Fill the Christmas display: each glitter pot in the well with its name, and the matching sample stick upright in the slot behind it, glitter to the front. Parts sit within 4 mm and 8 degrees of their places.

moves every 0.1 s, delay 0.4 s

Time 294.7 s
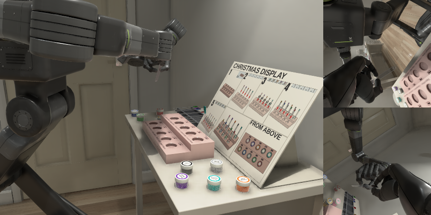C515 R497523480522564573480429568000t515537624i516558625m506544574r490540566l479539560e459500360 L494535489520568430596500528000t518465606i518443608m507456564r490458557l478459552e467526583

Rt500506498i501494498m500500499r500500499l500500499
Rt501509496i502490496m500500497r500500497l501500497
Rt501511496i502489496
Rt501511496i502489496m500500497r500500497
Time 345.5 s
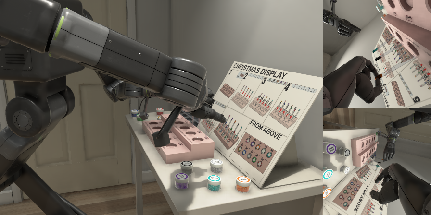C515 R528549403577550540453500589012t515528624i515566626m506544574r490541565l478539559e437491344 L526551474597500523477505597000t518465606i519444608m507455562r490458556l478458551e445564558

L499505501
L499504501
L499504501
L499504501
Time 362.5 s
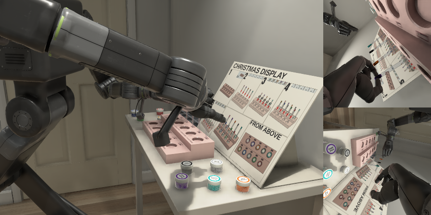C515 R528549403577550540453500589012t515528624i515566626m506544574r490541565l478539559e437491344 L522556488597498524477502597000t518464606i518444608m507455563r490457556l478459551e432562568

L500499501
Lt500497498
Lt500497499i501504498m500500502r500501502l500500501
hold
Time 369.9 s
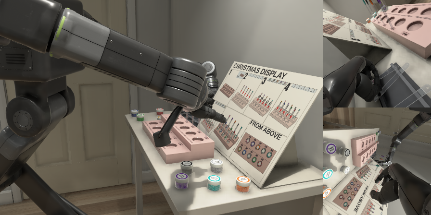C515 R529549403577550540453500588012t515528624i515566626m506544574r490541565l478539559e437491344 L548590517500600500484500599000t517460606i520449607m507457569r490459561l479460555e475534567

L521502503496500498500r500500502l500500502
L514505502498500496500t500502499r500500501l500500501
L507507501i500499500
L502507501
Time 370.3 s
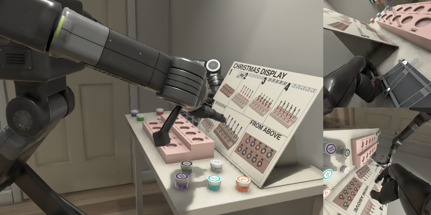C515 R528549403577550540453500589012t515528624i515566626m506544574r490541565l478539559e437491344 L555588519501600497484504599004t518467607i518440608m507457573r491460564l479461558e479532562

L500506501
L499504501
L499502500
hold
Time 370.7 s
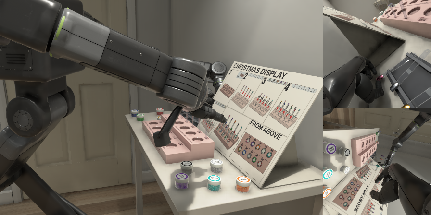C515 R528549403577550540453500589012t515528624i515566626m506544574r490541565l478539559e437491344 L561591519504600494484507599009t518470606i518436608m507457575r491460566l478461559e484530555

hold
hold
L498499500t500499500i500501500m500500499
L497499500t500496499i500504499m500500498r499499498l501500499
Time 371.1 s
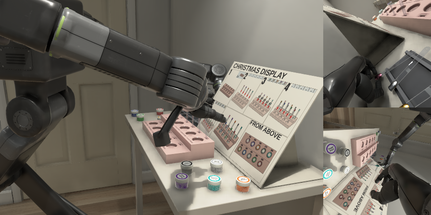C515 R529549403577550540453500589012t515528624i515566626m506544574r490541565l478539559e437491344 L561592519504600494484507599009t518470606i518436608m507457575r491460566l478461559e484530554

L497499500t500495500i501505500m499500500r499500500l501500500
hold
Li501504501r500500501l500500501
Li500505500
Li499500500
Lt500500499i500501499m500500499
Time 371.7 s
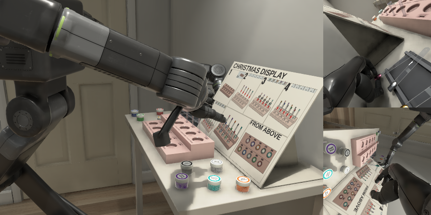C515 R529549403577550540453500588012t515528624i515566626m506544574r490541565l478539559e437491344 L560592519504600494484507599003t518467606i518440607m506457574r490460565l479461559e483531555

Lt501497497i501503497m501500497r500500497l500500498
Lt500496497i501506497l501500497
Lm500500497r500500497
Lt500495498i501506498m500500497r500500497l501499497
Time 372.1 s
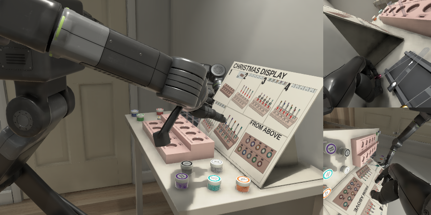C515 R529549403577550540453500589012t515528624i515566626m506544574r490541565l478539559e437491344 L560592519504600494484507599002t518466607i518442608m506457574r490460566l479461560e483531555

Lm500500497r500500497
Lt501494498m500500497l500500498
L499497500m500500497r500500497l500500498
L499495500i501506498m500500497l500500498
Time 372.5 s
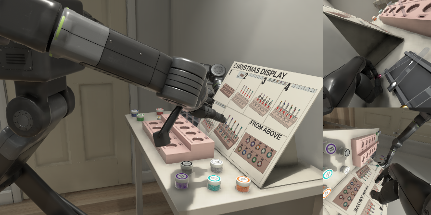C515 R529549403577550540453500588012t515528624i515566626m506544574r490541565l478539559e437491344 L560592519504600494484507599000t518465605i519443607m507457571r490460563l479461557e483531555

L499493501
L499492501i501506497m500500497r500499498l500499498
L499492501
L499494500
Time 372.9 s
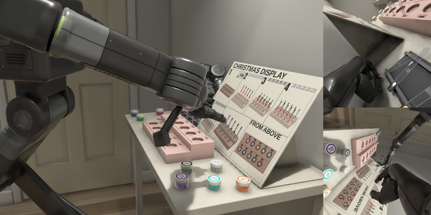C515 R529549403577550540453500588012t515528624i515566626m506544574r490541565l478539559e437491344 L560592519504600494484507599000t518465606i519444607m506457568r490460560l479460555e483531555

L499496500499500500500t501493498m500499499r500499499l500499499
hold
hold
Lt501494497m500499499r499499499
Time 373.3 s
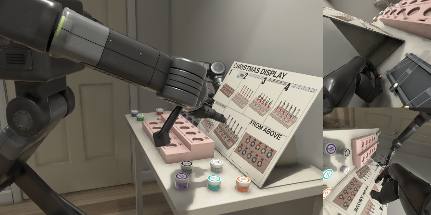C515 R529549403577550540453500588012t515528624i515566626m506544574r490541565l478539559e437491344 L560589519504600494484507599000t518465606i519444608m507457564r490459558l478459552e483530556

hold
L498497501501500498500
L497493502501500496500
L495486504501499492500e486503526
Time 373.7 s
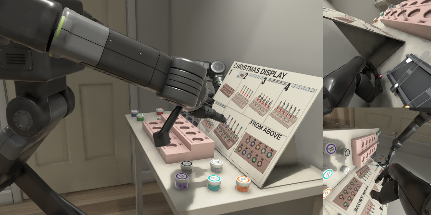C515 R529549403577550540453500589012t515528624i515566626m506544574r490541565l478539559e437491344 L560589519504600493484507598000t518464606i519444608m506456563r490458557l478458551e483530557

L492479505502498487500e478503537
L487475506503498483500
L485472504504498481500
L483472502504498480500
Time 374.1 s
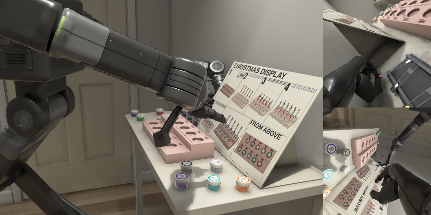C515 R529549403577550540453500588012t515528624i515566626m506544574r490541565l478539559e437491344 L560588519507600494485507599000t518464606i519444608m506455562r489458556l478458551e481531559

L482472499504499480500
L481474498503499480500
L481474496503498480500
L480476493504498481500
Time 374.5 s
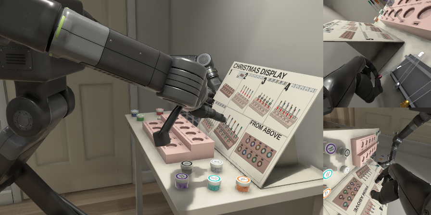C515 R528549403577550540453500588012t515528624i515566626m506544574r490541565l478539559e437491344 L556577522532595500483505598000t518464606i519444608m506455562r489458556l478458551e468532579

L479476491504498481500
L479478489504499480500
L479479487504499480500
L479480487504498480500
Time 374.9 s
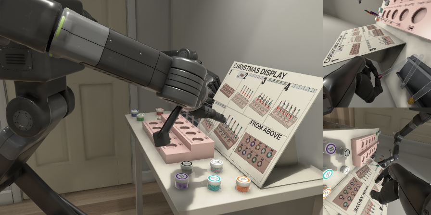C515 R528549403577550540453500588012t515528624i515566626m506544574r490541565l478539559e437491344 L549566521558581507482505598000t518464606i519444608m506455562r489458556l478458551e457530589

L479482486504498480500
L478483485504498480500
L477484484504498480500
L477486485505497480500
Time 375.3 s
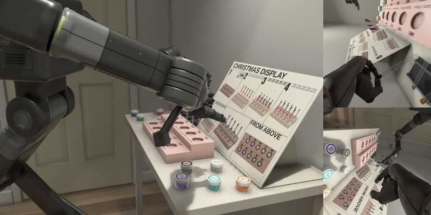C515 R528549403577550540453500588012t515528624i515566626m506544574r490541565l478539559e437491344 L542556516577562512481504598000t518464606i519444608m506455562r489458556l478458551e449533592

L476488484505497480500
L476490484504498479500
L475494485504498480500
L476499488504498482500
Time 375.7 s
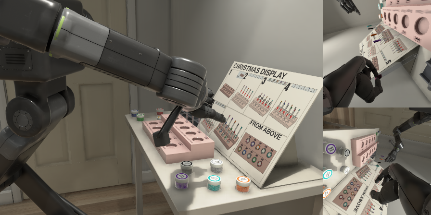C515 R528549403577550540453500588012t515528624i515566626m506544574r490541565l478539559e437491344 L533548510591537517480505598000t518464606i519444608m506455562r489458556l478458551e440545587

L479505491503498485500
L485509494503499489500
L492511497
L497508499
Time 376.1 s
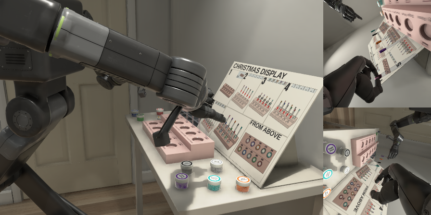C515 R528549403577550540453500588012t515528624i515566626m506544574r490541565l478539559e437491344 L523544503597510522478505597000t518464606i519444608m506455562r489458556l478458551e426558577

L500504501500499499500
hold
L500500501500500500500
hold
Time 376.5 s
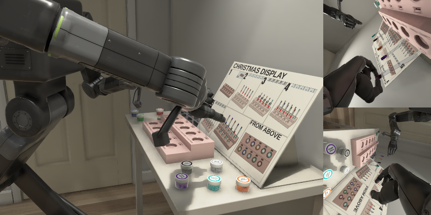C515 R528549403577550540453500588012t515528624i515566626m506544574r490541565l478539559e437491344 L518548501597497523477504597000t518464606i519444608m506455562r489458556l478458551e416563571

hold
hold
hold
hold
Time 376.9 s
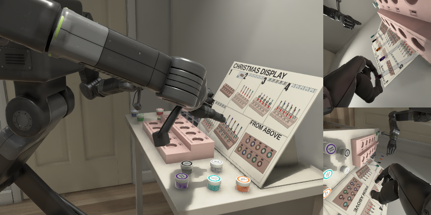C515 R528549403577550540453500589012t515528624i515566626m506544574r490541565l478539559e437491344 L518548501597496523477505597000t518464606i519444608m506455562r489458556l478458551e415563570

L501500501
hold
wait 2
L501500500
L503502499
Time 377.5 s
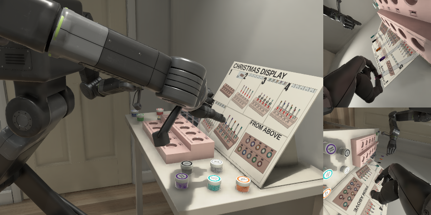C515 R528549403577550540453500589012t515528624i515566626m506544574r490541565l478539559e437491344 L518548501597496523477505597000t518464606i519444608m506455562r489458556l478458551e415563570

L504503499
L502504500
L500505501
L499506501
L499505501500500499500
L498505502
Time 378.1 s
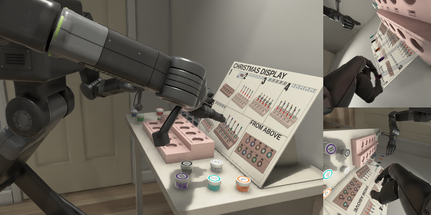C515 R528549403577550540453500589012t515528624i515566626m506544574r490541565l478539559e437491344 L519549501597496523477504597000t518464606i519444608m506455562r489458556l478458551e415564569

L498505502499500499500
L498505502499500498500
L498505502
L498505502499500499500
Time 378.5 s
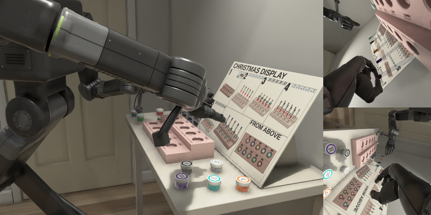C515 R528549403577550540453500588012t515528624i515566626m506544574r490541565l478539559e437491344 L519552501597496523477505597000t518464606i519444608m506455562r489458556l478458551e412565567

L499505501499500499500
L500505501
L500505501
L500504501
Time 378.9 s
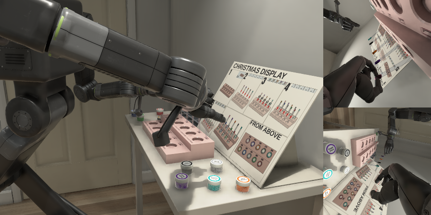C515 R528549403577550540453500588012t515528624i515566626m506544574r490541565l478539559e437491344 L518554501597494523477506597000t518464606i519444608m506455562r489458556l478458551e407566564

L500503501
L500500501
hold
Lt501497499i500503499m500500501r500499500
